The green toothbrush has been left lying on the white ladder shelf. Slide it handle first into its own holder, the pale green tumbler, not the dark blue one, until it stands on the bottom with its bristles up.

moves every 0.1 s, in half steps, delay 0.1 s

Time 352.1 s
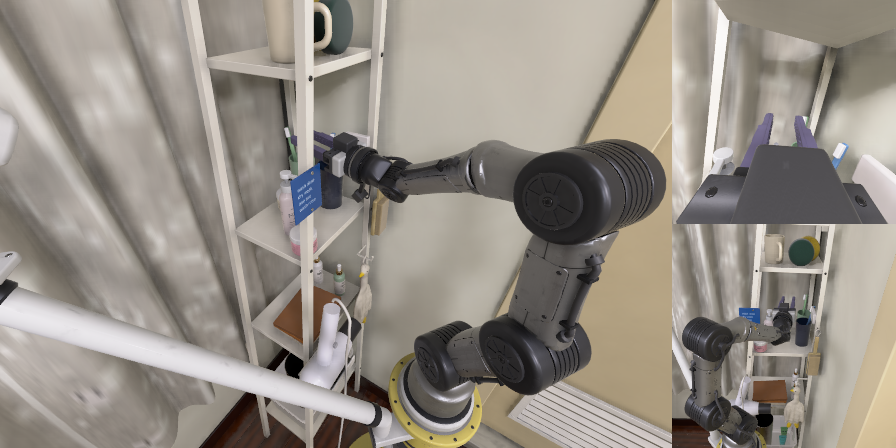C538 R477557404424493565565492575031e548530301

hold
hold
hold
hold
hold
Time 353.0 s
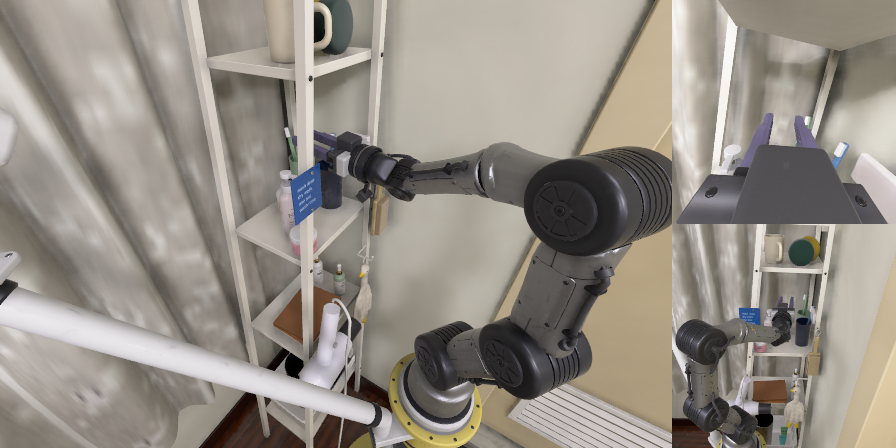C538 R477556403424493564564492576031e548530300

done
